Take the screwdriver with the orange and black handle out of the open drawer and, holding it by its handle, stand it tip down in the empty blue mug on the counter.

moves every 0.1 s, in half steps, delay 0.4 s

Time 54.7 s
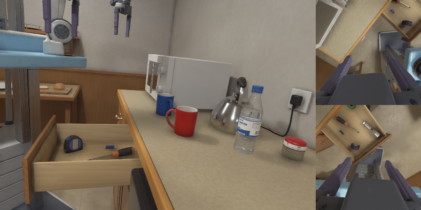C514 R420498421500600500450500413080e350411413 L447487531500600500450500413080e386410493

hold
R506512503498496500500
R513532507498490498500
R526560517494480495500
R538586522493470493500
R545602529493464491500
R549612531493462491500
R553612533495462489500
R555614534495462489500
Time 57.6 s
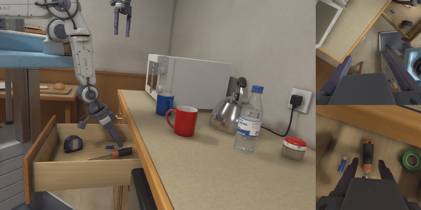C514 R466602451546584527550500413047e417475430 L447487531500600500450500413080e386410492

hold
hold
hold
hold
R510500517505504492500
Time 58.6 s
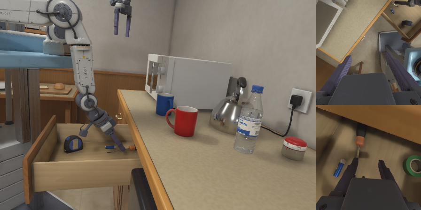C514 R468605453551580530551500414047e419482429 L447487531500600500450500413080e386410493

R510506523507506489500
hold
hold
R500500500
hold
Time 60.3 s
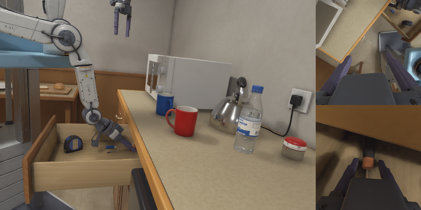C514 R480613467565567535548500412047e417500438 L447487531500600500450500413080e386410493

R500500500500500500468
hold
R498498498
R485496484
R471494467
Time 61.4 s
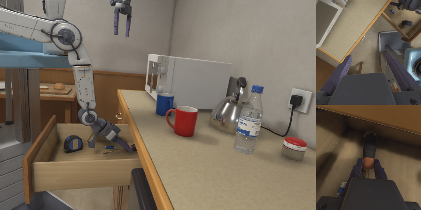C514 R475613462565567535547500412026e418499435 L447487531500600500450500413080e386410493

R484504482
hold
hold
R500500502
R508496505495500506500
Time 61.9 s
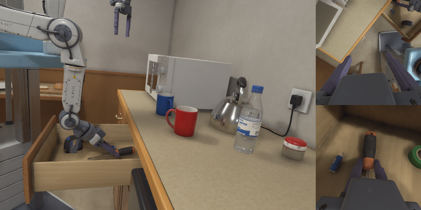C514 R464613450565567535548500412035e420497427 L447487531500600500450500413080e386410493

R517494510493500513500
R529492515488500521500
R534492520485500527500
R530494519485500525500
R525496515488500519500
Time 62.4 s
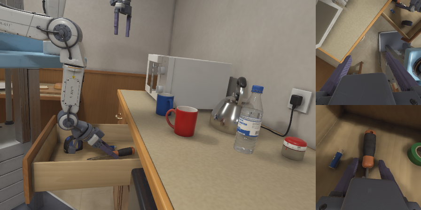C514 R463613449564568535548500412047e420497427 L447487531500600500450500413080e386410493

R513498507493500511500
R506498503497500506500
hold
hold
hold
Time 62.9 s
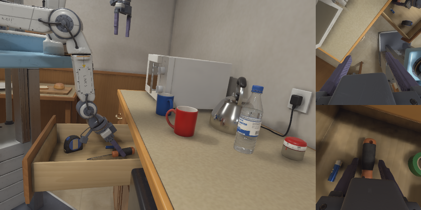C514 R470612453552581528548500412047e419490431 L447487531500600500450500413080e386410493

R506504505
R511508507
R513510509
R509508507
hold
R502502502
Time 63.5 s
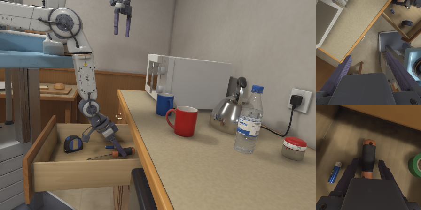C514 R470612453551582527548500412047e419489431 L447487531500600500450500413080e386410493

R502500500
R502500500500500500460
R500500500500500500460
R500500500500500500467
hold
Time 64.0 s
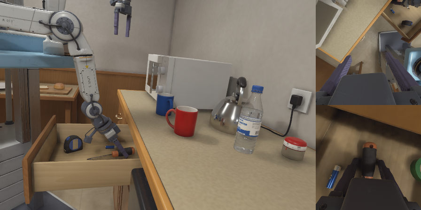C514 R472614454550582527548500412047e419491432 L447487531500600500450500413080e386410493

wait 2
R488486497500500502500
R475468491497502506500
R461444488497502508500
R451428487497500510500
R449418487
R453414489499500506500
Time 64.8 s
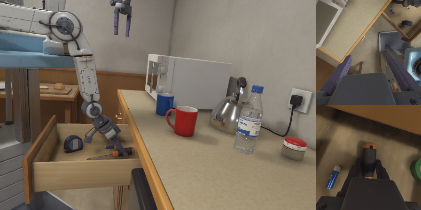C514 R472614454550582527548500412032e419491432 L447487531500600500450500413080e386410493

R463424492500500504500
R474438495
R484464496
hold
R498496500
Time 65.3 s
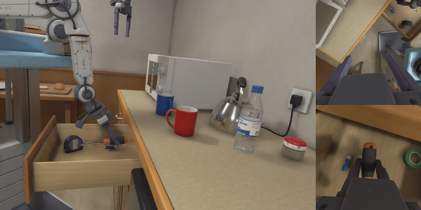C514 R462598452546585526547501412032e416473431 L447487531500600500450500413080e386410493

hold
hold
hold
R488476497500500502500
R477450494
R465416490500500500500
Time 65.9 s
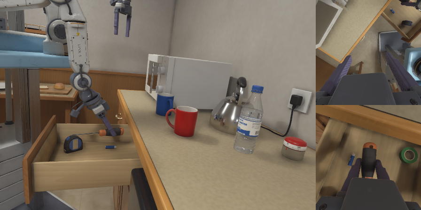C514 R459590451545585526547502412032e414464431 L447487531500600500450500413080e386410493

R463394492500498496500
R470378497503500492500
R483372504505500486500
R503372512508502483500
R518372518510502477500
R538374526513502473500
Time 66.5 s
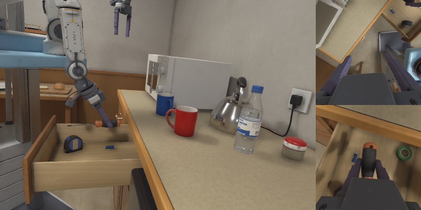C514 R454578450545585526547502412032e409452429 L447487531500600500450500413080e386410493

R551378533515500471500
R564386539515500469500
R576394544517500470500
R586404547517502470500
R591412551517500470500
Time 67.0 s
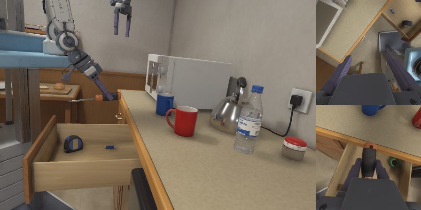C514 R454550453557576530546500411032e393433427 L447487531500600500450500413080e386410493

R597420556517500470500
R601428558517500472500
R605438559517500474500
R607444559515498473500
R608452561515498473500
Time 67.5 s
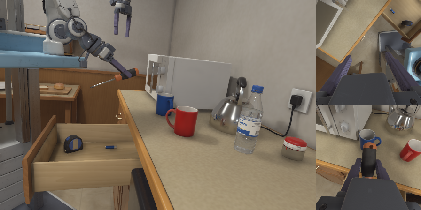C514 R471527462573557538546500411032e388428427 L447487531500600500450500413080e386410493

R608458563515498471500
R610466565517498472500
R610472565517498472500
R610478565517498470500
R606484565517498470500
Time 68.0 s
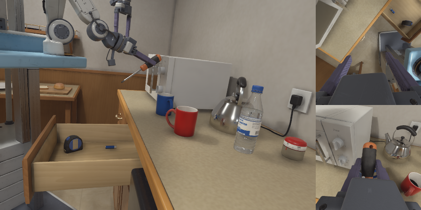C514 R494514475582536544547501412032e396436431 L447487531500600500450500413080e386410492

R591490557515498469500
R572494545513498473500
R549498531510498479500
R532500521508498485500
R517500512
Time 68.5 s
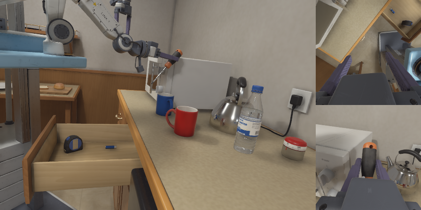C514 R519508489587512548549501413032e408456438 L447487531500600500450500413080e386410492

hold
R502500500500500498500
hold
hold
R493524493
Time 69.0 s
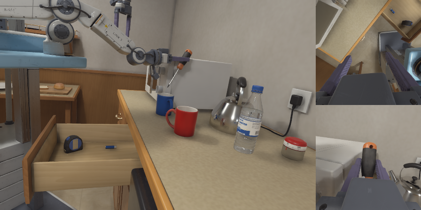C514 R530507496586495550550500413032e414476441 L447487531500600500450500413080e386410492

R485552490
R477586486
R474598483
R474598483
R475588485
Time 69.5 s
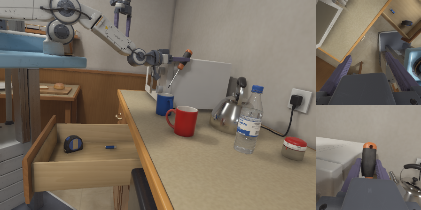C514 R530507496586494550550499414032e414477441 L447487531500600500450500413080e386410493

R479574488
R483558490
R489542493
R492530495
hold
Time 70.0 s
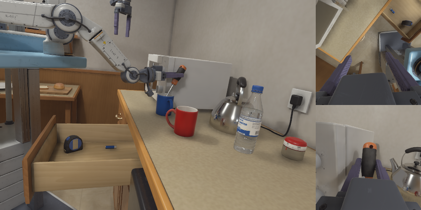C514 R525527493586494550550499413032e416485441 L447487531500600500450500413080e386410493

hold
R498500500
hold
hold
R500498500500500500517
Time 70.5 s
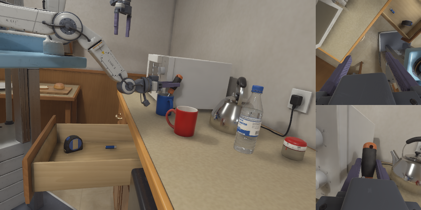C514 R522537491586494550550499413032e416491440 L447487531500600500450500413080e386410493

hold
R500500500
hold
R496502498
R483500490
R464498478
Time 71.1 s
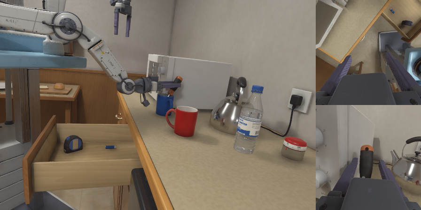C514 R522536491586494550550499413049e416491440 L447487531500600500450500413080e386410493

R439492464
R422484454500500500530
R413470449
R417460449
R430454457
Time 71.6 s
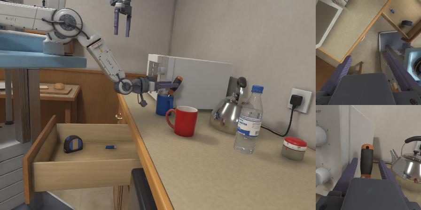C514 R518537489586494550550499413049e416488440 L447487531500600500450500413080e386410493

R447458469
R470472483
R487486493
hold
hold
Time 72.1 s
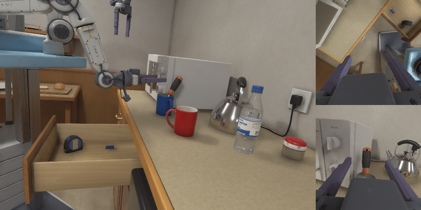C514 R501529479586495550550499413079e414469437 L447487531500600500450500413080e386410493

hold
hold
hold
hold
hold
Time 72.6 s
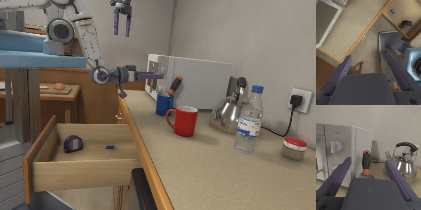C514 R499527477586494550550499413079e413465436 L447487531500600500450500413080e386410493

hold
hold
hold
hold
hold
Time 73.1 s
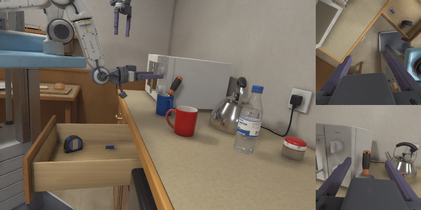C514 R499527477586494550550499413079e413465436 L447487531500600500450500413080e386410493

done
